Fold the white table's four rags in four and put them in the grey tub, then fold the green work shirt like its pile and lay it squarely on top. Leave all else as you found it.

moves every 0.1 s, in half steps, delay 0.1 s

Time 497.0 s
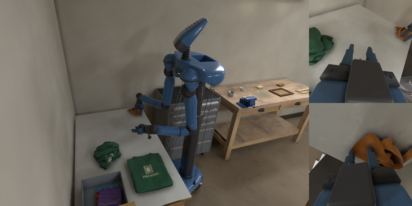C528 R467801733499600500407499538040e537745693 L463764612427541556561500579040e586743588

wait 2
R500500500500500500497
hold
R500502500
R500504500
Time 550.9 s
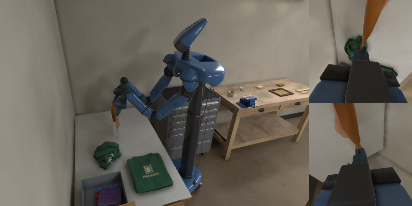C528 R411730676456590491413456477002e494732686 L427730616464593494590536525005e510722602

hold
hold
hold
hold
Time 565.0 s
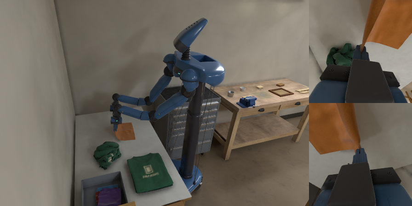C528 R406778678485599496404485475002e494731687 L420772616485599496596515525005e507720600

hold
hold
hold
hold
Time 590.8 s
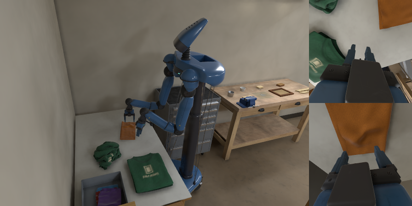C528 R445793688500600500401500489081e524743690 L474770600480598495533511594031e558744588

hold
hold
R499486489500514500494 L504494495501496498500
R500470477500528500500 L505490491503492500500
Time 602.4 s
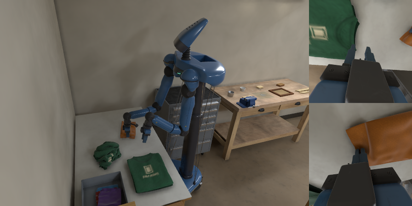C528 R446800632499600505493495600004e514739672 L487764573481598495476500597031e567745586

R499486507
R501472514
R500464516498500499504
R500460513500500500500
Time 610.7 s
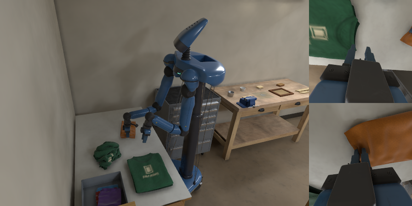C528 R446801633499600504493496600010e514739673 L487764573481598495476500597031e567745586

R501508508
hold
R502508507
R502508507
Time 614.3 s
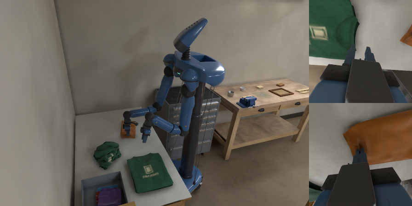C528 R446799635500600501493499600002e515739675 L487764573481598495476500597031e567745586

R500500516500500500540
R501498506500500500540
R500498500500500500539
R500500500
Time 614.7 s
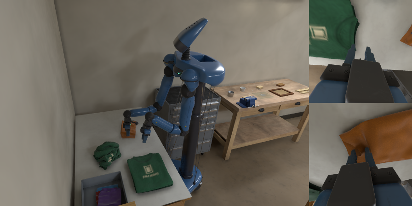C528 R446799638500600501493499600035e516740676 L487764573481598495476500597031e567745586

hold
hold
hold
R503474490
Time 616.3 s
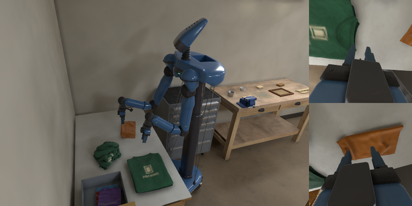C528 R432773655500600500493500600060e506737678 L487764573481598495476500597031e567745586

R494496511
hold
hold
hold
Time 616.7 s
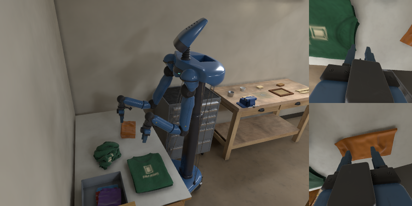C528 R430772658500600500493500600060e504736679 L487764573481598495476500597031e567745586

hold
R498528506
R497556510500498500500
R498566512
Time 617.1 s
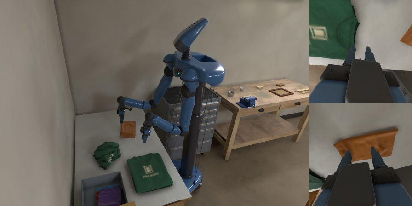C528 R430776658500600500493500600060e504736680 L487764573481598495476500597031e567745586

R498564509
R499564507500498500500
R499564504
R500564503
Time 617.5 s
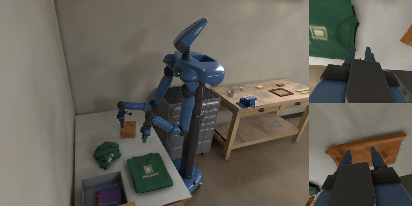C528 R430791660501600500491500600060e506737681 L487764573481598495476500597031e567745586

R500560503499500502500
R500536500
R500510500
hold
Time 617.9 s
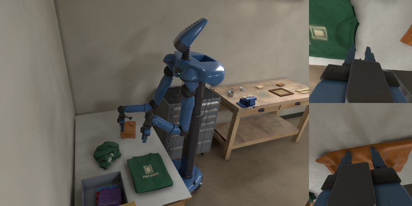C528 R430801661500600500491500600060e507737681 L487764573481598495476500597031e567745586

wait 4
R498498499
hold
hold
hold
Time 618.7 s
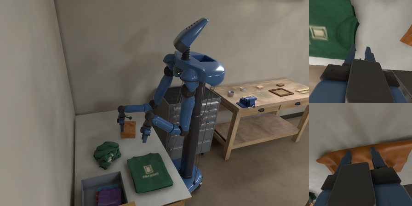C528 R429801660500600500491500600060e507737681 L487764573481598495476500597031e567745586

R502500501500500500497
R502504501
R500504500
R500504500
R500506500500500500497
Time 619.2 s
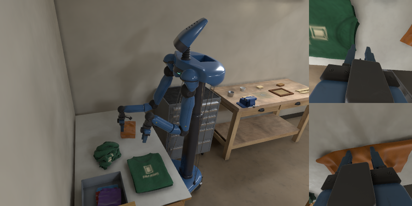C528 R429801661500600500491500600057e507737681 L487764573481598495476500597031e567745586

hold
R500506500500500500497
hold
R502506501500500500497
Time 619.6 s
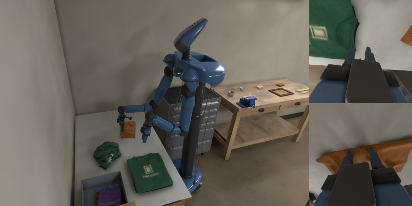C528 R429801661500600500491500600051e506737681 L487764573481598495476500597031e567745586

hold
R502506501500500500497
hold
R502506501501500498497
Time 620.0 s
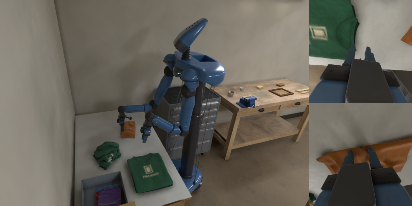C528 R429801661499600500491500600046e507737681 L487764573481598495476500597031e567745586

hold
R501506498498500499497
hold
R502506501500500500497
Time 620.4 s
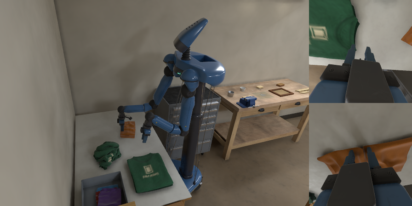C528 R429801660500600500491500600040e506737681 L487764573481598495476500597031e567745586

hold
R502506501500500500497
hold
R502508501500500500497
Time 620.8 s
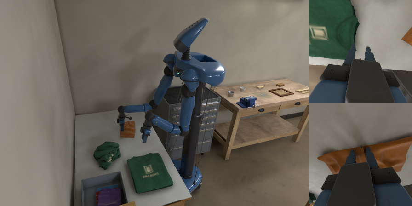C528 R429801661500600500491500600034e506737681 L487764573481598495476500597031e567745586

hold
R503506500501500498497
hold
R500506500498500499497
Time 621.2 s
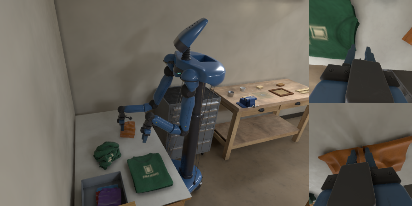C528 R429801660500600500491500600029e506737681 L487764573481598495476500597031e567745586

hold
R502508501500500500497
hold
R503506500500500500497
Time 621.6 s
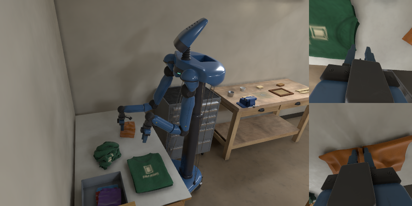C528 R429801661500600500491500600023e506737681 L487764573481598495476500597031e567745586

hold
R502508501500500500497
hold
R503508500501500498497
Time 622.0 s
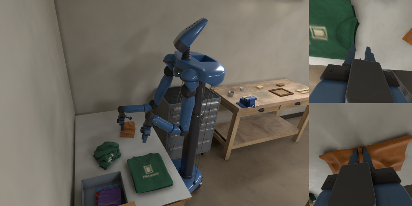C528 R429801661499600500492500600018e507737681 L487764573481598495476500597031e567745586

hold
R502506501498500499497
hold
R502508501500500500497
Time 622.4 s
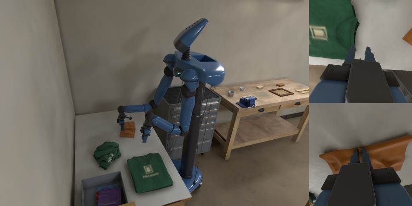C528 R429801661500600500492500600014e506737681 L487764573481598495476500597031e567745586

hold
R503508500500500500497
hold
R501508498501500498497
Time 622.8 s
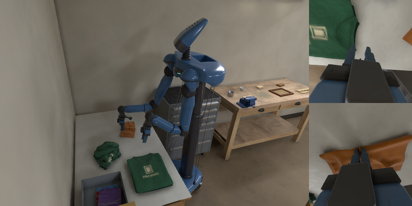C528 R429801661499600500492500600010e507737681 L487764573481598495476500597031e567745586

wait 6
R502506501
hold
R503508500
hold
hold
hold
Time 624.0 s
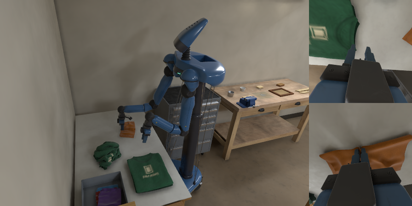C528 R429801661500600500492500600008e506737681 L487764573481598495476500597031e567745586

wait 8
R502496501
R504490501
R504486501
R504486501500500500497
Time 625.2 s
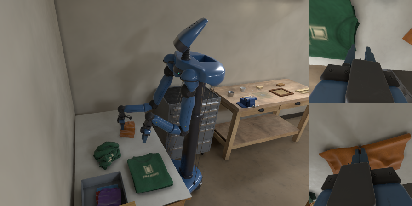C528 R430800661500600500492500600006e507738681 L487764573481598495476500597031e567745586

R503490500
hold
R500500500500500500506
hold
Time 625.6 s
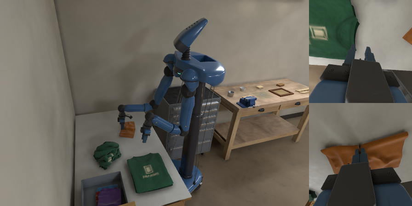C528 R430798661500600500492500600004e507738681 L487764573481598495476500597031e567745586

R500500500500500500506
R500500500499500502506
hold
hold
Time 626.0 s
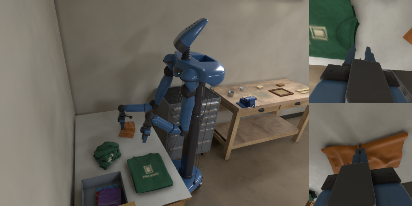C528 R430798661500600500492500600004e508738681 L487764573481598495476500597031e567745586

R500500500500500500526
hold
hold
hold
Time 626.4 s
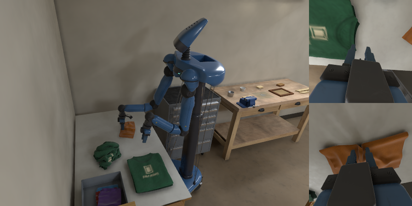C528 R430798661500600500492500600030e508738681 L487764573481598495476500597031e567745586

hold
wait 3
R497466500 L492500509500500500512
R493434499501500498500 L482500519
R494428501 L476500530500500503500
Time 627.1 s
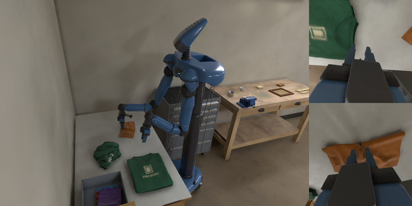C528 R430793661499600500492500600030e508738681 L485764574481598495475500597031e567745586

R498440506 L474500535501502506500
R498450519 L473500545500504503500
R499454530500498500500 L473502555501506498500
R499456543 L471504564501506496500
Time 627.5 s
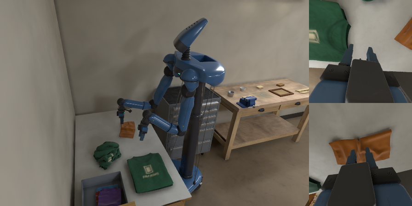C528 R429780663500600500491500600030e505737681 L480764583479598496477500597043e563745586

R497460552 L470504569502506494500
R496464559500500503500 L469504573502506494500
R495468563499500507500 L468504574502506494500
R496470566498498509500 L468504574502506494500
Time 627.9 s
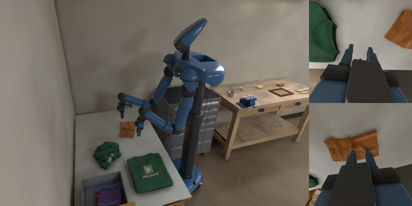C528 R428772675498600500491500600030e505737685 L473766598483599497482500598043e554744588

R497472564500498510500 L469506573502506494500
R497476562501500511500 L469506570
R496478559502500510500 L470506566503504497500
R497478557502498510500 L471508564502504491500
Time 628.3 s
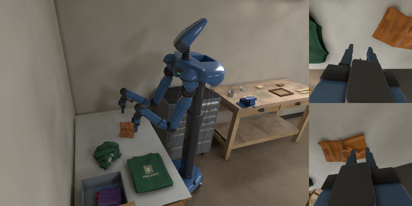C528 R427766689490599499490500599030e507738690 L466767614487599498485500599043e544741593

R501478560502498510500 L471508564500502487500
R501480562503498505500 L471508564500502490500
R501482565504498501500 L470510566501504496500
R503482567505498504500 L468512564503504497500
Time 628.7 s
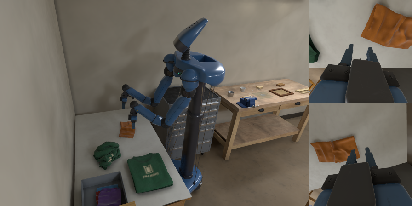C528 R427761703485599501488497599030e508738694 L459769629495600499487501599043e533737600

R503484567507498508500 L470510563503502497500
R504486568 L470510563501502496500
R506488569504498501500 L470512563501502496500
R506490572506498499500 L468514564503502497500
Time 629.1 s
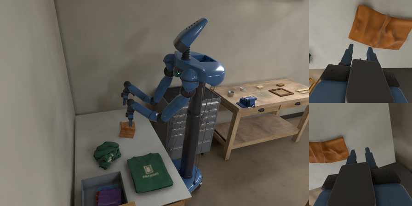C528 R428758718481598504487493599030e508738698 L452772643498600499489501599043e524731607

R506492569 L471512561503504497500
R504496542 L483506537
R503498513501500498500
hold
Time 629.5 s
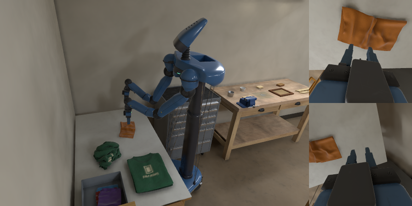C528 R429757730482598506486492599030e507737703 L447774653501600500491500600043e517723614

hold
hold
hold
L491524514
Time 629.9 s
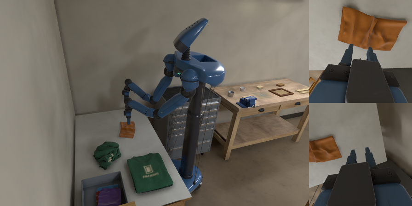C528 R429756729482598506486491599030e506737703 L447774653500600500491500600043e517724614

L484548526
L484556526
L487556523
L490558515499502502500
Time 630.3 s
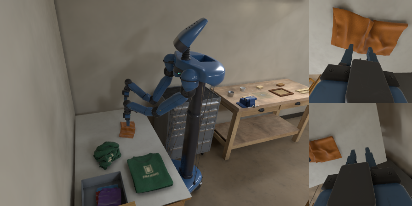C528 R429757729482598506486491599030e506737703 L444784658501600500491500600043e514720617

L494558511
L497560507
L496558505502500501500
L499534502
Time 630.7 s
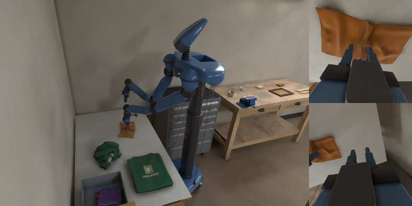C528 R429757729482598506486491599030e506737703 L443798660500600499492501600043e508713621

L500510500
hold
hold
hold
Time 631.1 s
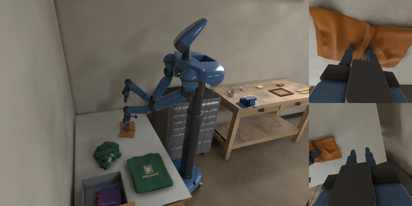C528 R429757729482598506486491599030e506737703 L443801660500600500492500600043e506709623

L500498500500500500497
L500500500
L500502500
hold
hold
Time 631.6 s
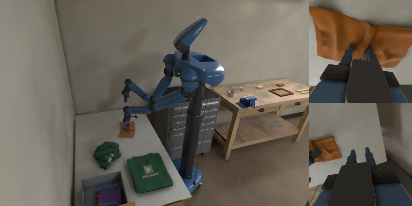C528 R429757729482598506486491599030e506737703 L443801660500600500492500600043e506709623

L500502500500500500497
hold
L501502498500500500497
hold
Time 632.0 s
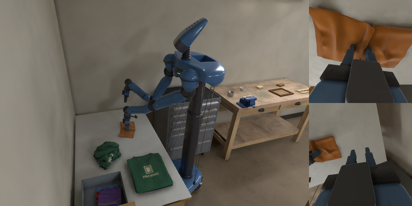C528 R429756729482598506486491599030e506737703 L443801660500600500492500600038e505708623

L501504498500500500497
hold
L501504498500500500497
hold
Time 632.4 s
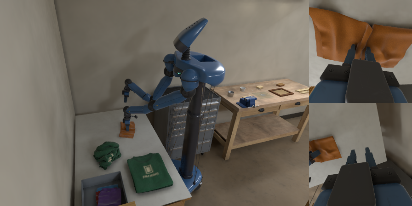C528 R429756729482598506486491599030e506737703 L443801660500600500492499600032e505708623

L501502498498500499497
hold
L501504498500500500497
hold
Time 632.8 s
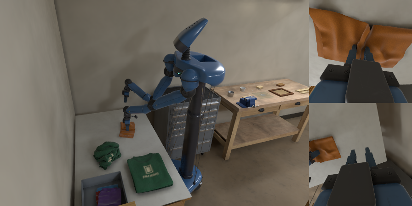C528 R429757729482598506486491599030e506737703 L443801660500600500492500600026e504707623

L503502497499500502497
hold
L501504498500500500497
hold
